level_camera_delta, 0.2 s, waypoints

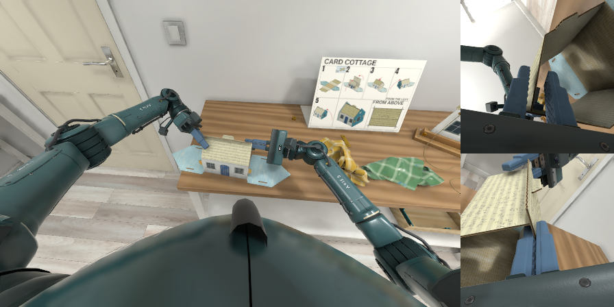R 63 402 393, -94 11 33, 15 -73 67, 1. L -83 406 385, 64 45 -62, 15 71 68, 18. Base. Head 4 49. Camera 524, 0 76 65, 100 0 0

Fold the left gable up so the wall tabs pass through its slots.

R500501500501500500499 L482488517500500499500 B500500500
